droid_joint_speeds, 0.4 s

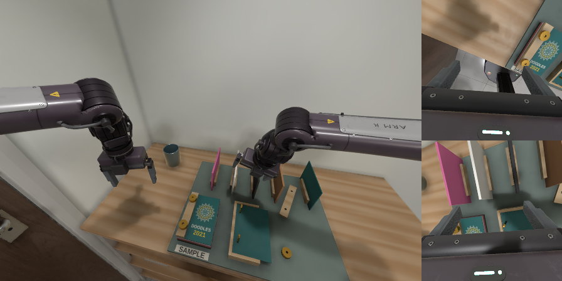R joints 121 53 -116 121 -67 -8 4, 513 -197 226, 44 4 -90, -42 -87 -25, 110. L joints 133 37 -126 104 -74 30 151, 481 199 264, 0 0 -100, 0 -100 0, 110. Torso joints 831. Base. Camera 143 -10 658, 80 -9 -60, -11 -99 0

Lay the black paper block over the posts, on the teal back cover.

[0.33, -0.16, -0.30, 0.00, -0.12, -0.14, -0.20, 0.00, 0.00, 0.00, 0.00, 0.00, 0.00, 0.00, 0.00, 0.00, 0.000, 0.000, 0.000, 0.000]
